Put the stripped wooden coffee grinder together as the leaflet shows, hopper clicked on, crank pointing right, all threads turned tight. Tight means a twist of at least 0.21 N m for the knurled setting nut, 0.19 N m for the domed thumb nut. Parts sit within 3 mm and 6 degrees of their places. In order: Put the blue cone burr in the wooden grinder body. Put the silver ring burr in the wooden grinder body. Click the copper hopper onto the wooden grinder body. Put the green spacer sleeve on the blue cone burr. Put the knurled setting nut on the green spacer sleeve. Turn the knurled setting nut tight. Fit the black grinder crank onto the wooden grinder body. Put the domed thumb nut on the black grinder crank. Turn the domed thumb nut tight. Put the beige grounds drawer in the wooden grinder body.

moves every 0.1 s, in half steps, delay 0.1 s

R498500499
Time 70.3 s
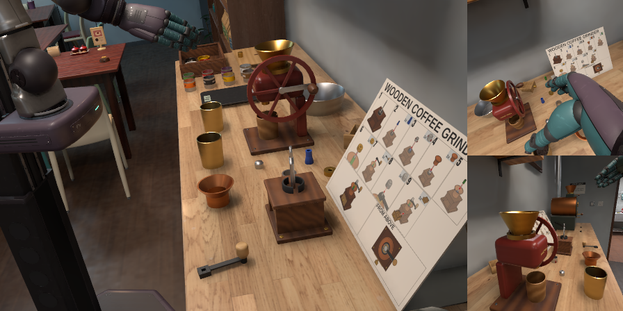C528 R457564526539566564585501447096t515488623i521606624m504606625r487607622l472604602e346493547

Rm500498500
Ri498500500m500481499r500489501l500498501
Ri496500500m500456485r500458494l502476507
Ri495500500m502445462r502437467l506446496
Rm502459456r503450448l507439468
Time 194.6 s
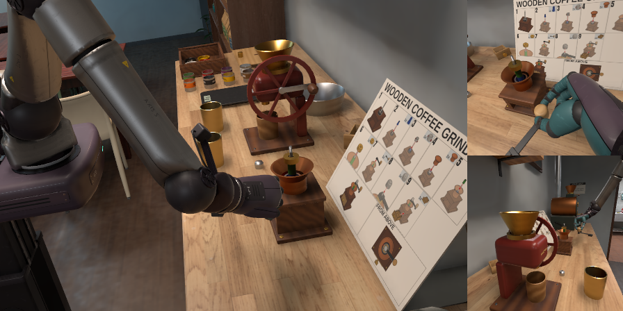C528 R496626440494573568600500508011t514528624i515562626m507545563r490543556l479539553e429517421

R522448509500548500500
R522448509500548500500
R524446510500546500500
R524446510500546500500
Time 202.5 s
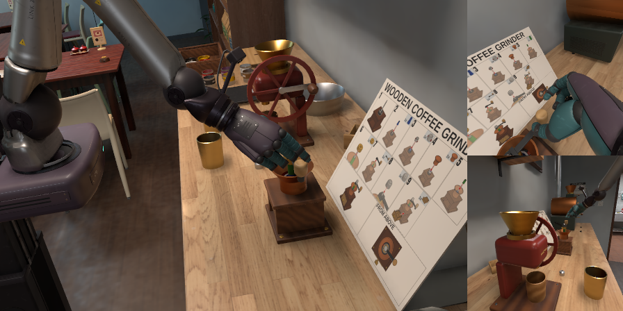C528 R513603445559573535550500414029t515516625i515577625m506544574r490541566l479539560e417497465

R447466576498486504500
R456500606498484504500
R466528620498482504500
R473540626498480504500
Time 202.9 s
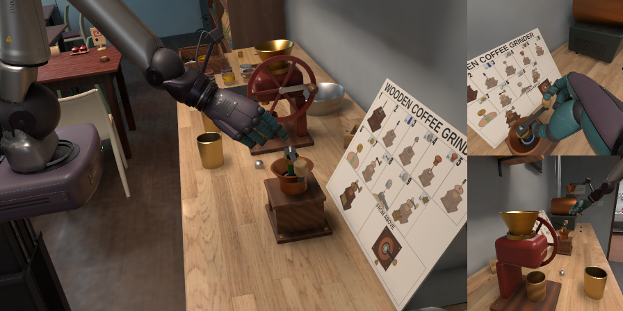C528 R505601460555574539558500418029t515516625i515577625m506544574r490541566l479539560e407494469

R474544627498480504500
R474544627496480503500
R474542627496480503500
R472544627495480504500
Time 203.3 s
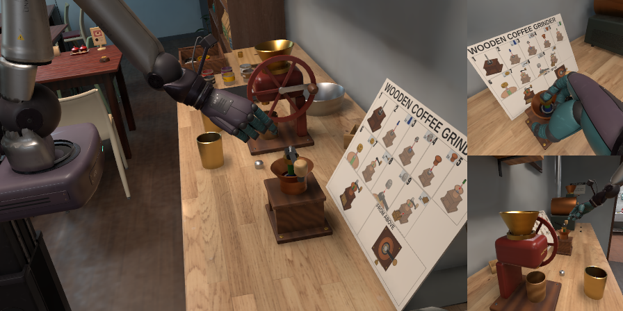C528 R500608482549576543566500425029t515516625i515577625m506544574r490541566l479539560e411495476

R474542627497480505500
R474544627498480504500
R475546625498478504500
R475552622496478503500
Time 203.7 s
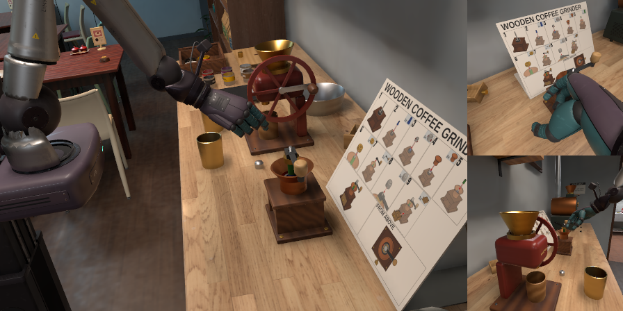C528 R496616503542578547575500433029t515516625i515577625m506544574r490541566l479539560e416499485

R476564614496480503500
R478580599496480503500
R485600571496480503500
R490612545496480503500e591580563
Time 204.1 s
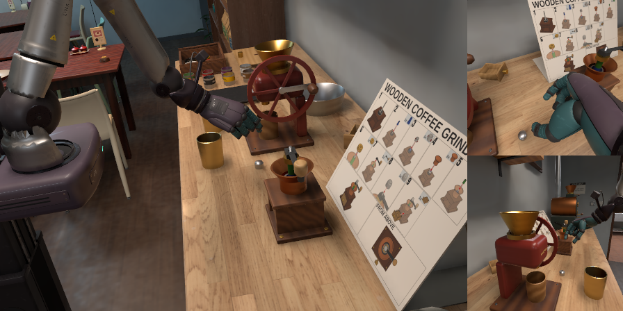C528 R492629521535580549582500443029t515516625i515577625m506544574r490541566l479539560e426507497

R494606520499484502500
R495588506499488502500
R496554500
R496526498500496500500
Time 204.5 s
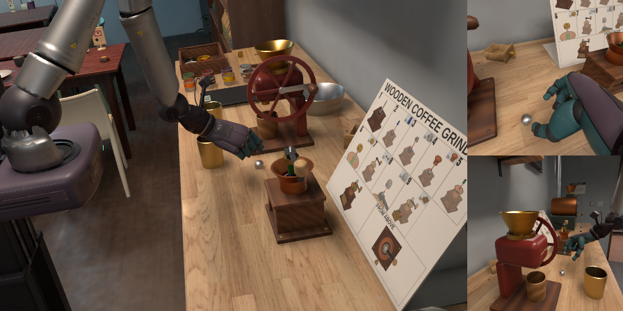C528 R492645524530581551586500449029t515516625i515577625m506544574r490541566l479539560e438518503

hold
hold
hold
R507520513
R513540527
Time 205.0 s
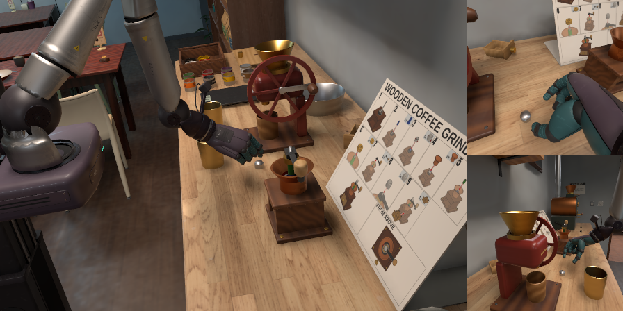C528 R492646524530581551587500450029t515516625i515577625m506544574r490541566l479539560e440520504

R517556536
R519556537
R517552532
R515546528
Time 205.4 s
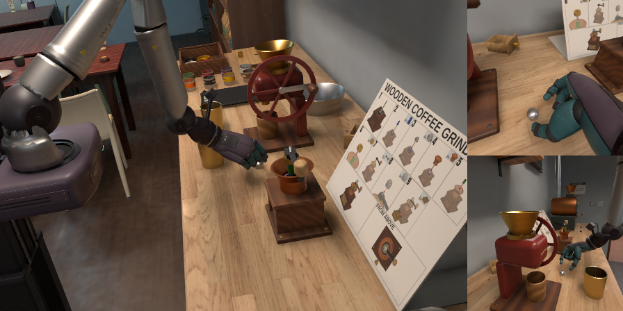C528 R495655530529581551587500450029t515516625i515577625m506544574r490541566l479539560e444529510

R509530518
hold
hold
hold
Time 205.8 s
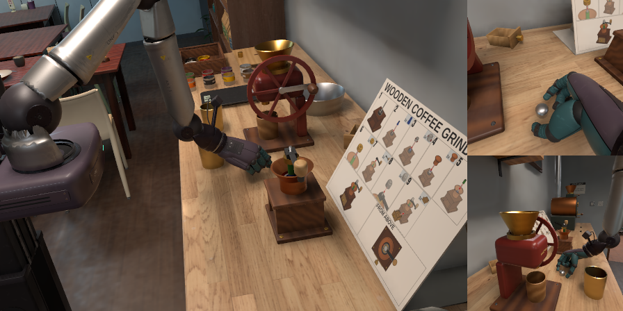C528 R496660533529581551587500450029t515516625i515577625m506544574r490541566l479539560e446533512

R499500497
hold
Rt500505500i500495500
R500500496
Rt500505500i500495500
Rt500505500i500496500
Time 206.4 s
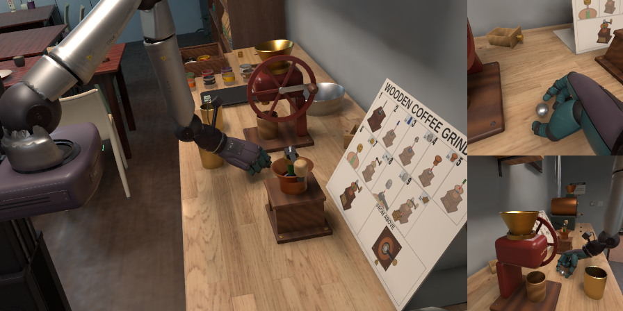C528 R496660533530581551587500450024t515520625i515573625m506544574r490541566l479539560e446533512

Rt500505500i500496500
Rt500505500i500496500
Rt499505500i500495500
Rt499505500i500495500
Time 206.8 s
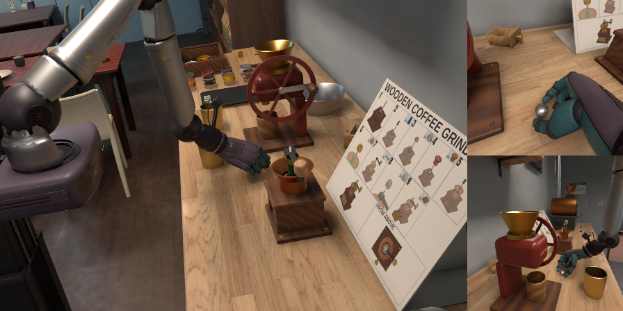C528 R497660533529581551587500450017t516525625i515569625m506544574r490541566l479539560e446533512

Rt499506499i500495500
Rt499506499i500495500
Rt499505500i500495500
Rt499503499i500497499l500501499
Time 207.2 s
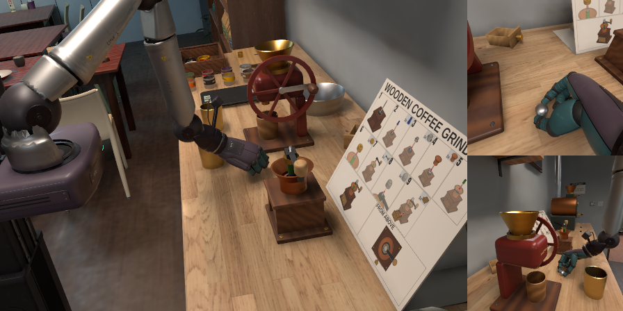C528 R497660533529581551587500450010t516529625i515564626m506544574r490541566l479539560e446533512

Rt500504498i501496498m500500498r500500497l501501498
Rt500504498m500500497l501500497
Rm500500497l500500497
Rm500500497r499500497
hold
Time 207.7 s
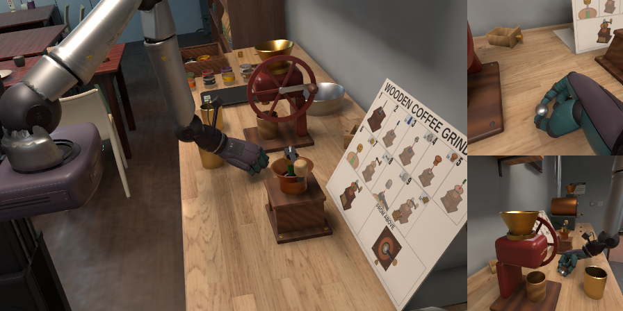C528 R497660533529581551587500450010t516529624i516564625m506544570r490541562l478539556e446533512

hold
Rt500505499i500496499m500500498r500501499l501501499
Ri500495499r500501499
Rm500500498r500501498l500501498
hold
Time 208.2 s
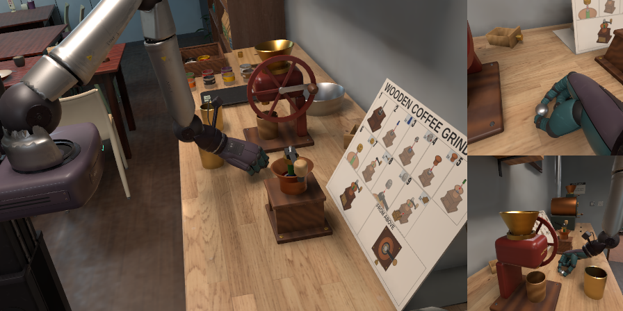C528 R497660533529581551587500450010t516529624i515564625m506544568r490542560l479540555e446534512

Rm500500499
hold
hold
Rm500500499l501499500
hold
Rl501499500
Rl501499500
hold
Rl501499500
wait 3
R500466491500502500500
R503434481500506500500
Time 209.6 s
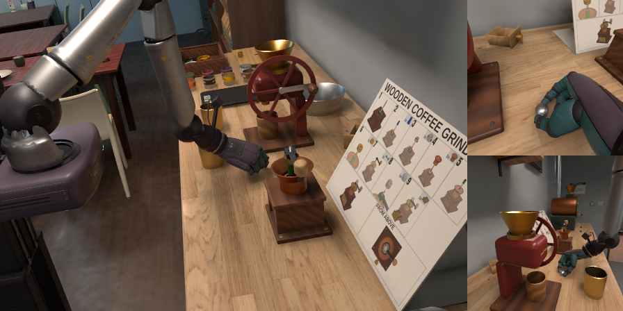C528 R497660533529581551587500450010t516529624i515564625m506544566r490542559l479539554e446533512

R508408455500518500500
R512402430500530500500
R518404410500536500500
R522406398500540500500e437428465
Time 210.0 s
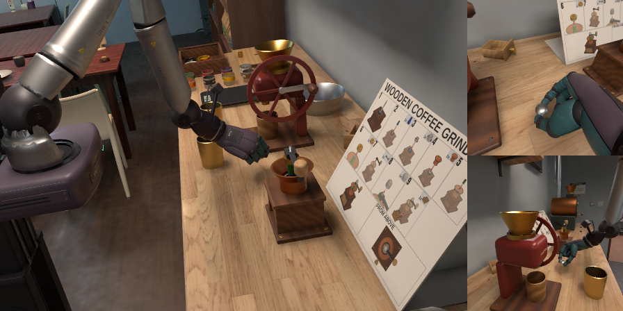C528 R499646525535581547580500441010t515529624i515564625m506544566r490542559l479539554e437519506

R522410394500540500500
R522410394500542500500
R522412394500542500500
R524412393500542500500
